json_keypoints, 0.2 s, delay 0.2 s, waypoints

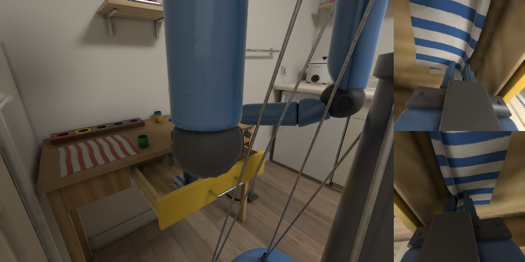R 327 -95 670, -1 0 -100, 100 0 -1, 22. L 327 84 670, 0 0 -100, -100 -1 0, 22. Base. Camera -130 374 1078, 77 -54 -36, -58 -82 -2
{"right": {"points": [327.4, -95.4, 790.3, 305.4, -95.3, 670.5, 347.9, -95.3, 670.2]}, "left": {"points": [326.6, 83.7, 790.1, 306.1, 83.7, 670.0, 347.7, 84.0, 670.1]}, "base": [0.0, 0.0, 0.000]}

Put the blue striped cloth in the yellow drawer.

{"right": {"points": [322.9, -95.8, 796.3, 302.5, -95.3, 676.1, 345.0, -95.3, 676.4]}, "left": {"points": [322.8, 83.8, 797.3, 302.8, 83.9, 677.1, 345.3, 83.8, 677.5]}, "base": [0.8, -0.4, 0.000]}
